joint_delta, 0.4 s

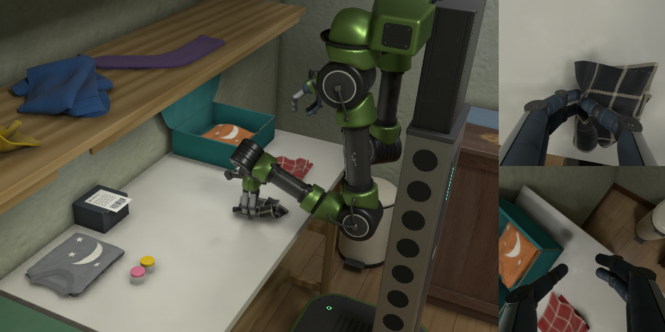R joints 46 -9 135 54 -97 107, 411 -385 128, 40 -7 -91, -69 -68 -25, 40, tips 0 -29 145, 12 28 147, -12 28 147. L joints 2 -18 131 41 -102 111, 345 160 24, 0 0 -100, 18 -98 0, 0, tips 0 7 142, 12 -9 145, -12 -8 145. Torso joints 557. Base. Camera -304 1533 1040, 38 -78 -49, -89 -45 3

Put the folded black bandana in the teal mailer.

R500500500500500500501t500501500i500500500m500499500 L542503540572474506500t500486493i500514494m500514494 B500500500
